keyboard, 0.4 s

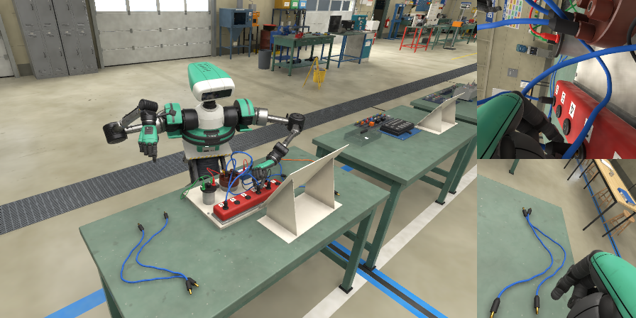R -337 632 1138, 1 100 -1, 16 -1 -99, 16, tips 15 25 124, 16 68 125, 6 44 74, -10 40 66, -21 39 60. L 128 809 1201, -3 76 -65, 95 23 23, 0, tips 6 -40 123, 15 -62 127, 6 -45 63, -10 -42 56, -22 -42 51. Base. Camera 917, 2 48 88, 100 -4 0

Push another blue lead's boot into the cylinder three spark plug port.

R> x1 L> a2 f3 s2 i3 q5 l4
